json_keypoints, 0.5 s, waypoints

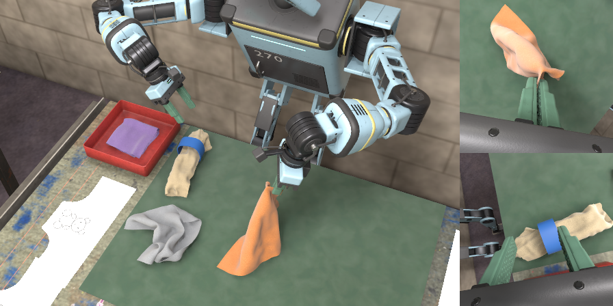R 454 -160 1029, 0 55 -84, 100 -2 -1, 54. L 621 192 1064, 9 -25 -96, -92 -39 1, 2. Base. Camera 1406 489 2158, -58 -31 -75, -44 90 -3
{"right": {"points": [454.2, -226.0, 1129.8, 417.4, -159.5, 1029.9, 491.3, -160.8, 1029.1]}, "left": {"points": [610.2, 221.4, 1179.2, 611.2, 187.3, 1063.7, 631.7, 196.0, 1063.4]}, "base": [0.0, 0.0, 0.000]}

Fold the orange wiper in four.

{"right": {"points": [476.8, -225.0, 1117.1, 437.9, -137.5, 1035.0, 515.9, -138.5, 1034.0]}, "left": {"points": [583.8, 226.1, 1243.2, 584.9, 175.8, 1133.7, 604.2, 181.0, 1133.4]}}
